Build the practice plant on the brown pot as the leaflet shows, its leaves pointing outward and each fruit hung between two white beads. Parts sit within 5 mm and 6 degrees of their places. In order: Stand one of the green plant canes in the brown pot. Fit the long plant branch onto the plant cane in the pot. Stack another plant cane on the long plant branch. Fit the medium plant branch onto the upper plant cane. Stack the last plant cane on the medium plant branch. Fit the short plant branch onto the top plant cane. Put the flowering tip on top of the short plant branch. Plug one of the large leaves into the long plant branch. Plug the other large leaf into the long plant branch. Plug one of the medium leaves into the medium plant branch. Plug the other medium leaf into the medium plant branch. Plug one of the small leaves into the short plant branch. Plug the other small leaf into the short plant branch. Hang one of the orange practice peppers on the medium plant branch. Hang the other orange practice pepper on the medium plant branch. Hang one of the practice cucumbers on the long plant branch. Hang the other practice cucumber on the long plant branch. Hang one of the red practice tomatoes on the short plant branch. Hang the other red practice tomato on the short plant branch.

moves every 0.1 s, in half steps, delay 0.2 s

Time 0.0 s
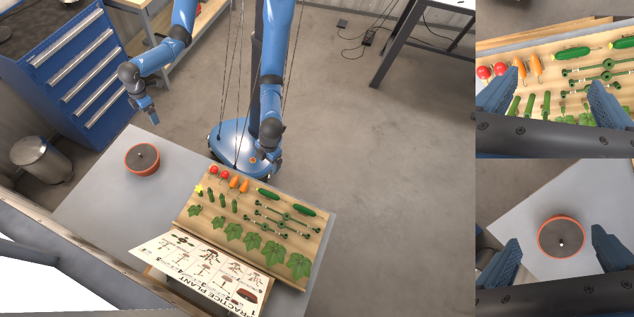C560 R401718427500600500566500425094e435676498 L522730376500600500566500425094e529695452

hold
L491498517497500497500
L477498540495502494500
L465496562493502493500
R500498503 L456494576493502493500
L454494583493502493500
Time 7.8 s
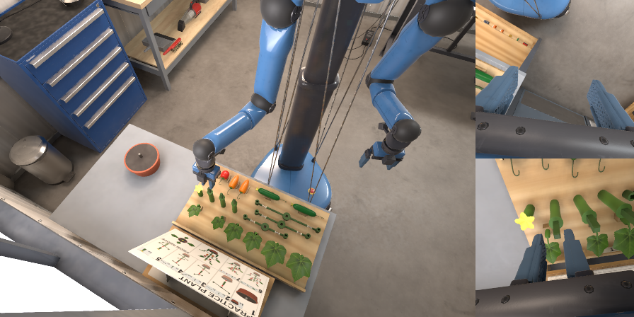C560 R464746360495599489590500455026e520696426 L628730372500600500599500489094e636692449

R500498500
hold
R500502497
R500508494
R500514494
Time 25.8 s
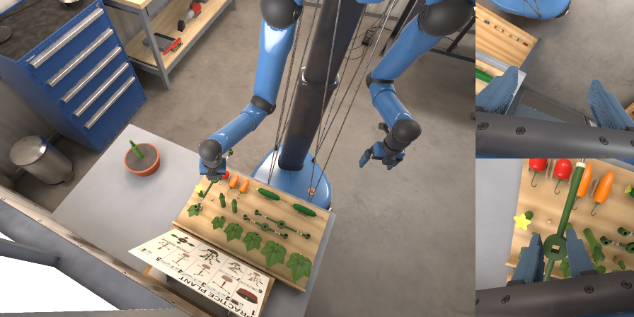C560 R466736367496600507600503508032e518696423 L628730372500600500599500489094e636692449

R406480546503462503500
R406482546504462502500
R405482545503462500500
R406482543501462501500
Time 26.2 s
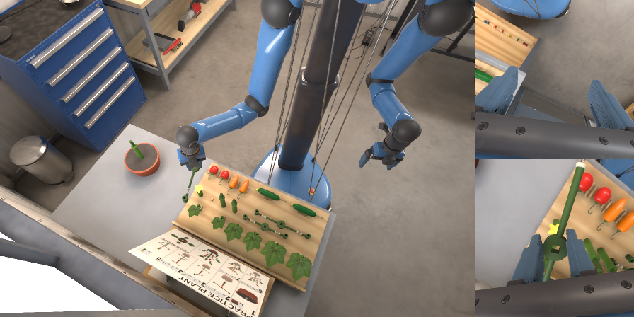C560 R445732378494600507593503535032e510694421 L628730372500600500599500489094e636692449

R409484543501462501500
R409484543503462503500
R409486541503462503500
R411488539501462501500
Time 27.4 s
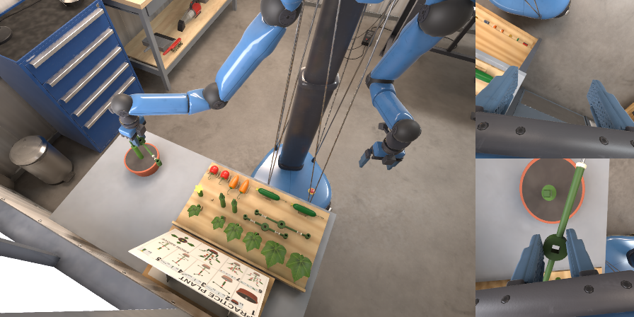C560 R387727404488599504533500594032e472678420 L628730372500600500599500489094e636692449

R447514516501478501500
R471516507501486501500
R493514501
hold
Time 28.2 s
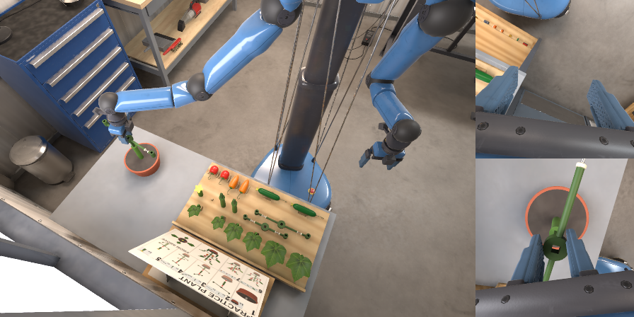C560 R376731408486599502515500599032e463670421 L628730372500600500599500489094e636692449

R500508500499502501500
R501508499
R501508499
R500508500
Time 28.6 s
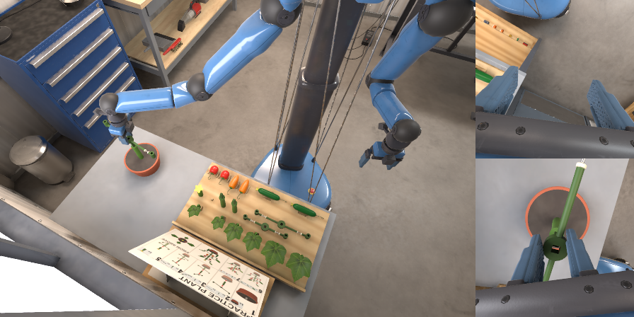C560 R376733408486599502516500599032e463670421 L628730372500600500599500489094e636692449

R500510500
R500516500
R500524500
R500524500
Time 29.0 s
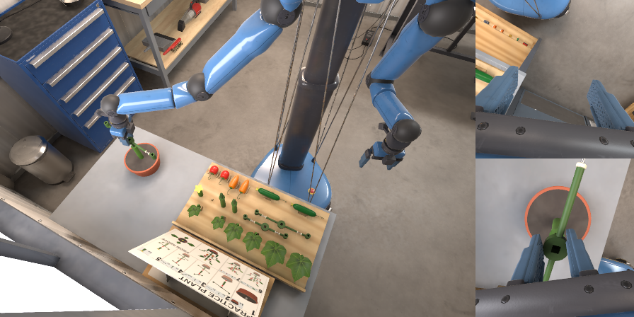C560 R376736408486599502516500599032e463670421 L628730372500600500599500489094e636692449

R501524501
R501524501
R500524500
R500516500
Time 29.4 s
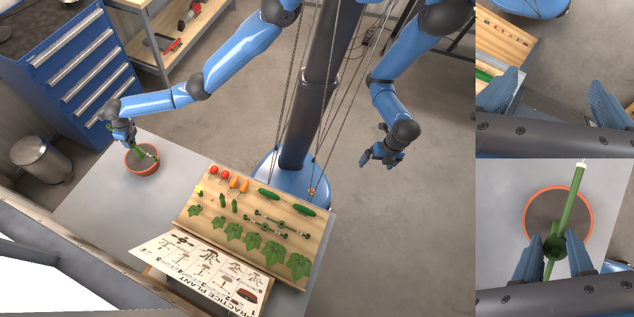C560 R376741408486599502516500599032e462669421 L628730372500600500599500489094e636692449

R500508500
hold
hold
hold
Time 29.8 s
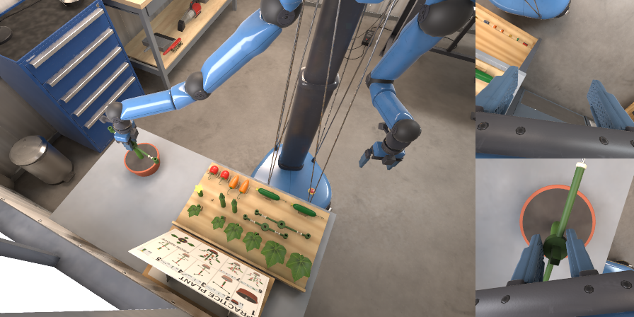C560 R376744408486599502516500599032e461668421 L628730372500600500599500489094e636692449

hold
R500500500500500500516
hold
hold
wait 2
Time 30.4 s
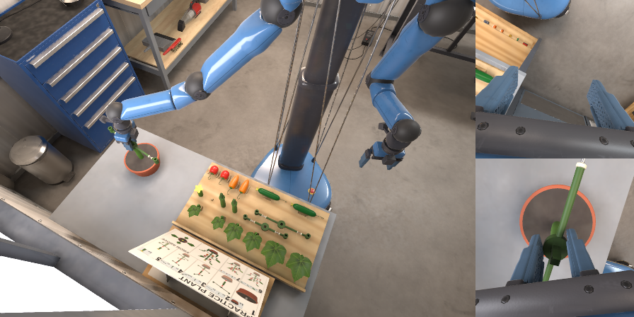C560 R376744408486599502516500599047e461668421 L628730372500600500599500489094e636692449

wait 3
R501490499
R503478500
R506466500
R511456498
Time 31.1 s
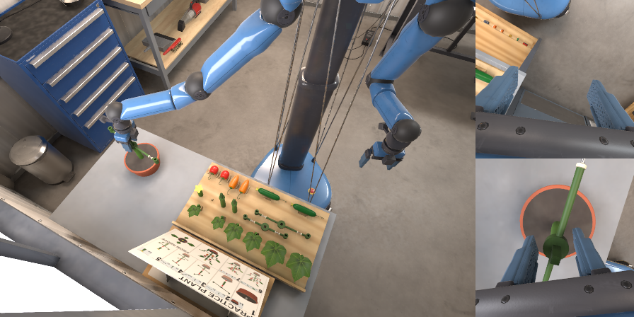C560 R376742408486599502516501599048e462669421 L628730372500600500599500489094e636692449

R535450484503506503500
R560450471505514506500
R581470460507514504500
R588490454504512504478
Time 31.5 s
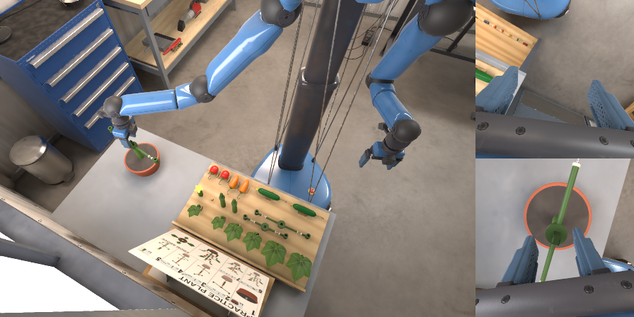C560 R381733405484599504519500598048e471677420 L628730373500600500599500489094e636692449

R592504450503512503500
R591510451501510501500
R590514450501508501500
R590516450501508501500
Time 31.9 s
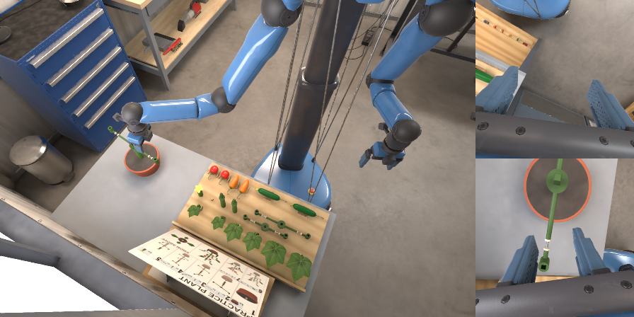C560 R401730395481598508529498596048e488687418 L628730372500600500599500489094e637692449

R590516450499508501500
R590514450499508501500
R591514448500506500500
R591514448500506500500
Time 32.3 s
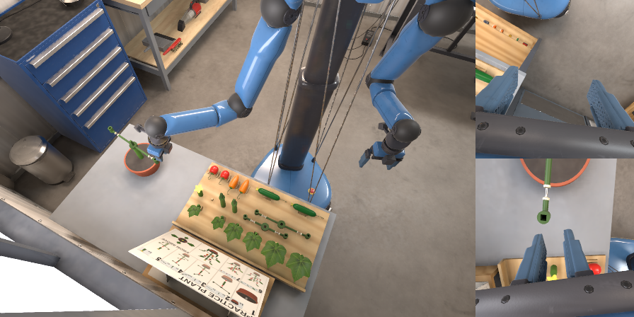C560 R420733384479597509534498594026e502692418 L628730372500600500599500489094e636692449

R588514451499506501500
R588514451497506500500
R590516450499504499500
R590516450500504500500
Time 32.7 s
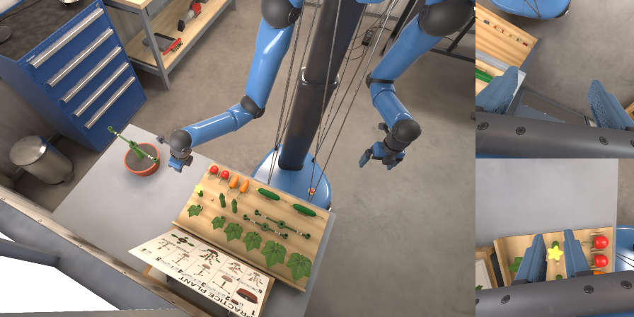C560 R440736373479597510539499592026e512695420 L628730372500600500599500489094e636692449

R588518451499504501500
R587518449497504500500
R585520451499504499500
R580522453500504500500
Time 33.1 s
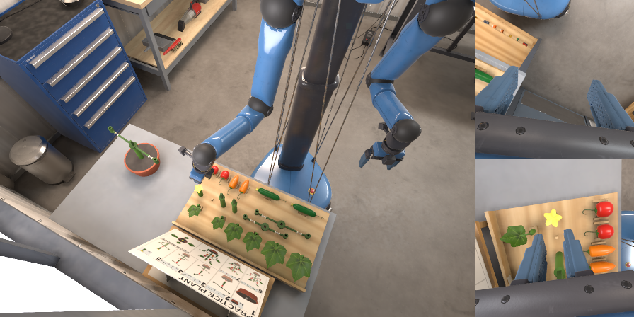C560 R460740362478597510542500591026e518696421 L628730372500600500599500489094e636692449

R569522460
R552518468500502500500
R529512481
hold
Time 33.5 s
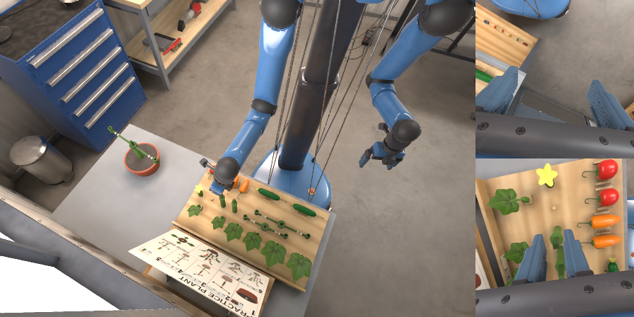C560 R477745353478597511544500590026e521695419 L628730372500600500599500489094e636692449

R500500500499500499500
hold
R499502501
R497516503
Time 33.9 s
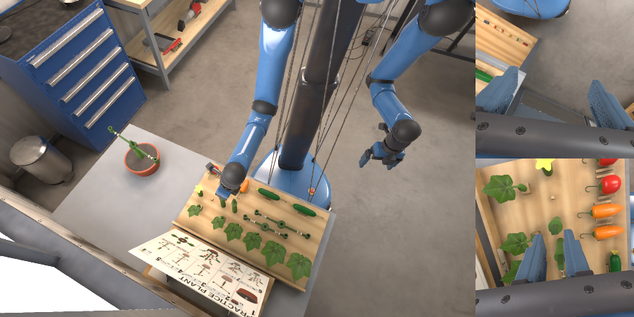C560 R479745351478597511545500589026e521695419 L628730372500600500599500489094e636692449

R493530504499500499500
R490538504
R490540504
R493530504
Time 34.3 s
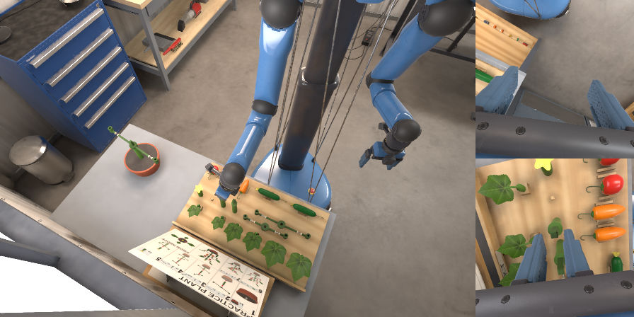C560 R478750352479597510545500589026e521696420 L628730372500600500599500489094e636692449

R497518503
R499510501
hold
hold
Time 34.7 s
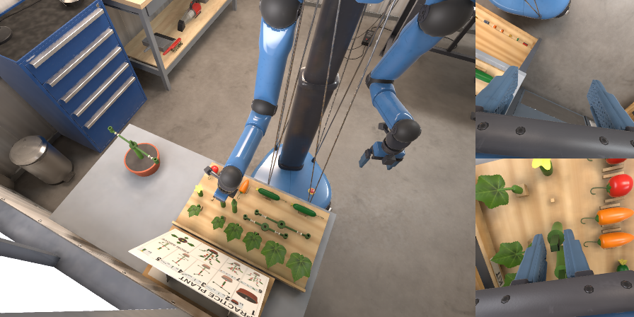C560 R476756352479597510545501589026e520696420 L628730372500600500599500489094e636692449

R500498500500500500474
hold
hold
hold
hold
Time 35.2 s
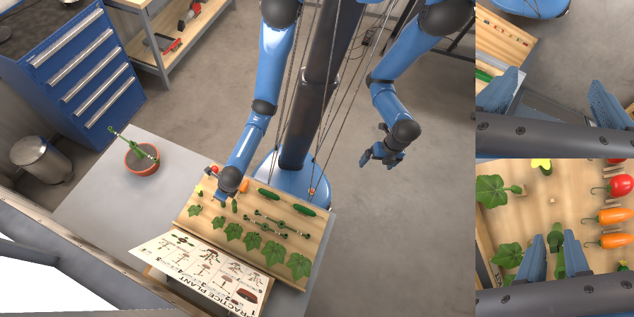C560 R476756352479597510545501589024e520696420 L628730372500600500599500489094e636692449

hold
hold
hold
R500490500
R500480500
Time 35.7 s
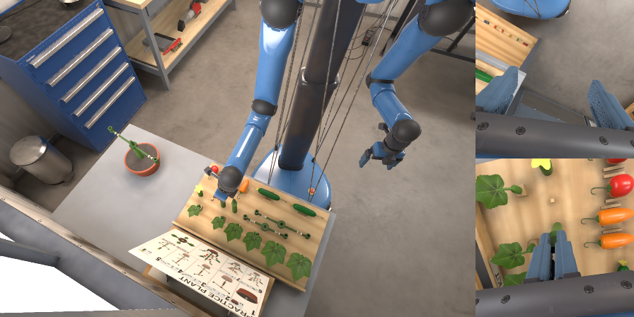C560 R476756352479597510545501589009e520696420 L628730372500600500599500489094e636692449

R500468500
R496454501
R477438513496502501500
R452428525490504501500
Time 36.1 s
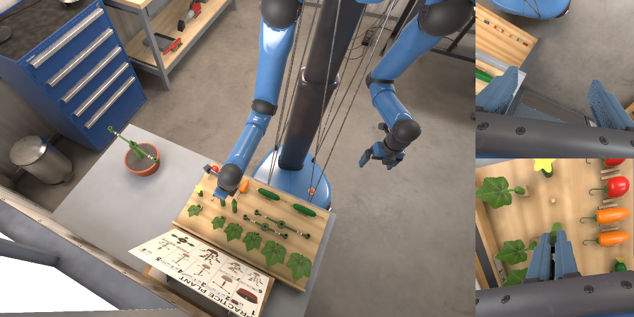C560 R476749352479597510545501589009e520696420 L628730372500600500599500489094e636692449

R432430536490504501500
R421438541490504501500
R418442541490502504500
R416446539491502503500
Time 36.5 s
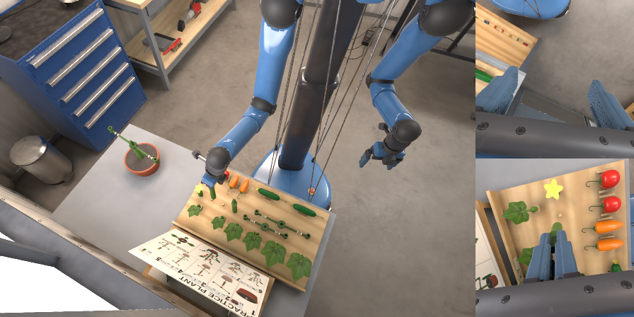C560 R462734359478598502547508588009e519696422 L628730373500600500599500489094e636692449

R414448539491500503500
R411448539491500503500
R411450539494502503500
R412452541494502503500
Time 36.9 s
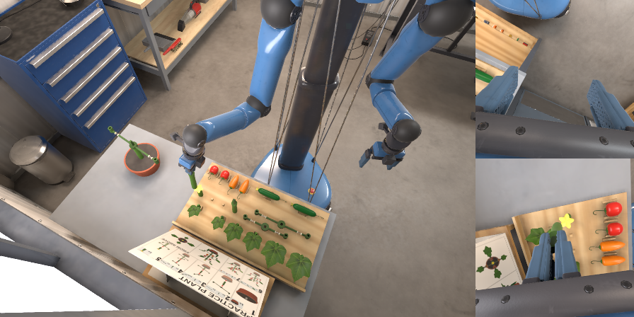C560 R443723368477597495547515587009e512695421 L628730372500600500599500489094e636692449

R411452542496500501500
R412454543496500501500
R411456545
R411458548500502500500
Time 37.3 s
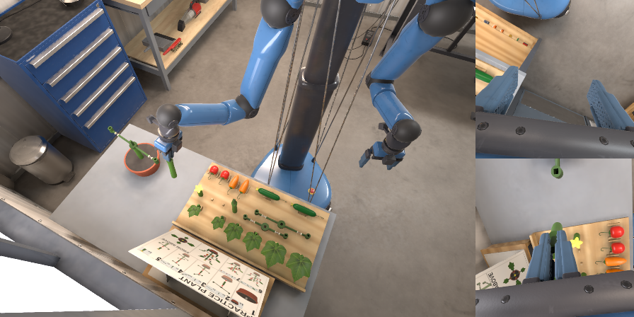C560 R424712377476597492548519586009e500691418 L628730372500600500599500489094e636692449

R410462550501504499500
R412466552503504500500
R412470558507506499500
R411476560511506498500
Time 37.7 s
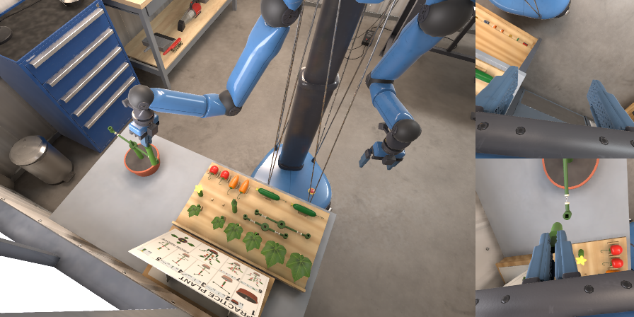C560 R404704388477597493549518585009e484685417 L628730372500600500599500489094e636692449

R414486563516508499500
R418492565518510499500
R433498554519508496500
R450502541516506496500
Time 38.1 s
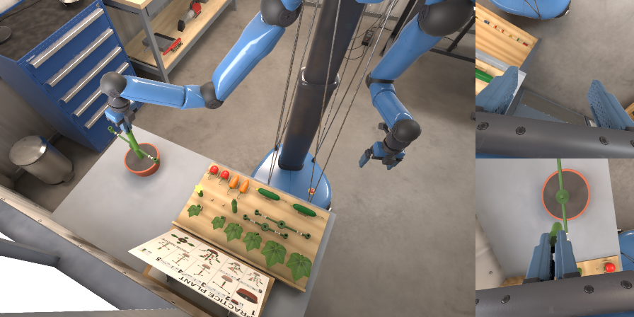C560 R385701403479598505555508583009e468675418 L628730373500600500599500489094e636692449

R474508522508504500500
R491510505
R501508499501500501500
hold
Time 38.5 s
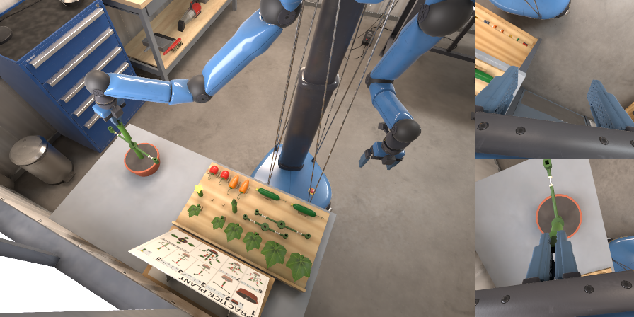C560 R377702408481597512557501582009e463670418 L628730373500600500599500489094e636692449

hold
hold
R501506499
R501512499501500499500
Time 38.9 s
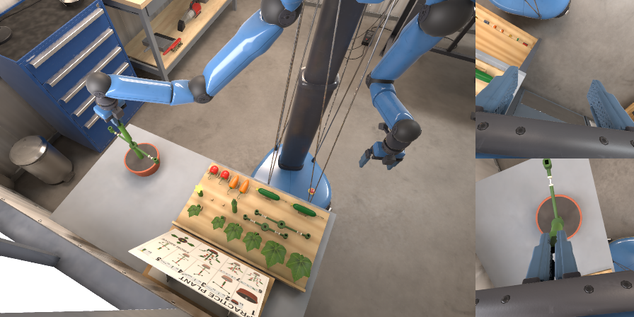C560 R378703408480597513557501582009e463670418 L628730372500600500599500489094e636692449

R501512499
R500510500
R500510500
R500512500
